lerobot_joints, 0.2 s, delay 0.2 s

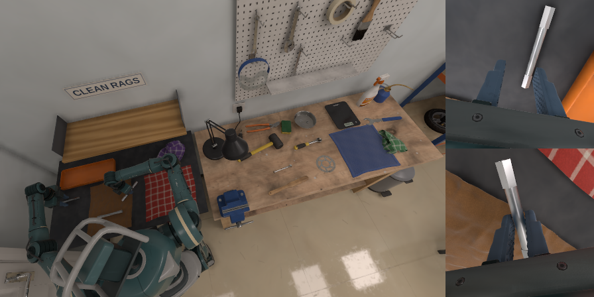R joints 87 15 -92 88 -93 87 -43, 458 -4 62, 0 1 -100, -89 -45 -1, 15. L joints 78 30 -65 43 69 -95 84, 620 332 54, -1 0 -100, 96 -28 -1, 35. Torso joints 423. Base. Camera -163 -303 1218, 41 -23 -88, -55 -83 -4
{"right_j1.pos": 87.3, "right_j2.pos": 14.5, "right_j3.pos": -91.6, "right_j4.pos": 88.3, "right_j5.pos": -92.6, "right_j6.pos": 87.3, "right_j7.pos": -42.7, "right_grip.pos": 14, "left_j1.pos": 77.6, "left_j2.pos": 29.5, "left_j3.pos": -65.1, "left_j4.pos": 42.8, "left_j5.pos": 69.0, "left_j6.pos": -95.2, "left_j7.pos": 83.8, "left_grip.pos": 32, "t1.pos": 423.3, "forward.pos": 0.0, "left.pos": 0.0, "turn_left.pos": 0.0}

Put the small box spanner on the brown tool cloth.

{"right_j1.pos": 87.4, "right_j2.pos": 11.7, "right_j3.pos": -91.2, "right_j4.pos": 89.5, "right_j5.pos": -92.6, "right_j6.pos": 87.9, "right_j7.pos": -22.8, "right_grip.pos": 9, "left_j1.pos": 79.9, "left_j2.pos": 22.2, "left_j3.pos": -65.8, "left_j4.pos": 25.6, "left_j5.pos": 67.1, "left_j6.pos": -90.5, "left_j7.pos": 75.2, "left_grip.pos": 32, "t1.pos": 423.3, "forward.pos": -0.1, "left.pos": 0.0, "turn_left.pos": 0.0}
